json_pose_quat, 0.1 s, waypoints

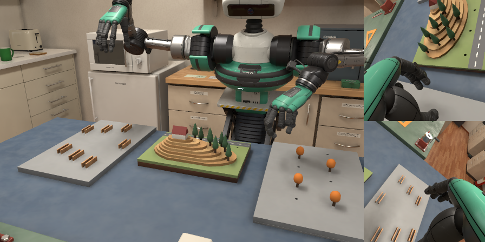R 431 -392 323, 0 0 -100, 100 0 0, 96, tips 15 -12 123, 21 106 124, 4 106 125, -13 107 122, -28 104 102. L 481 158 104, 0 -1 -100, -68 74 -1, 42, tips 15 -18 124, 24 -75 125, 6 -75 125, -10 -41 66, -21 -39 60. Base. Camera 1365 199 453, -87 -34 -35, -36 93 -2
{"right": {"position": [0.431, -0.392, 0.323], "rotation": [0.002, 0.707, 0.707, -0.001], "gripper": 0.096, "thumb": [0.015, -0.012, 0.123], "index": [0.021, 0.106, 0.124], "middle": [0.004, 0.106, 0.125], "ring": [-0.013, 0.107, 0.122], "little": [-0.028, 0.104, 0.102]}, "left": {"position": [0.481, 0.158, 0.104], "rotation": [0.000, -0.364, 0.931, -0.004], "gripper": 0.042, "thumb": [0.015, -0.018, 0.124], "index": [0.024, -0.075, 0.125], "middle": [0.006, -0.075, 0.125], "ring": [-0.010, -0.041, 0.066], "little": [-0.021, -0.039, 0.060]}, "base": [0.000, 0.000, 0.000]}

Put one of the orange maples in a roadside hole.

{"right": {"position": [0.431, -0.391, 0.324], "rotation": [0.000, 0.707, 0.707, 0.000]}, "left": {"position": [0.463, 0.212, 0.081], "rotation": [-0.003, -0.307, 0.952, -0.002], "thumb": [0.016, -0.019, 0.124]}, "base": [0.000, 0.001, 0.000]}
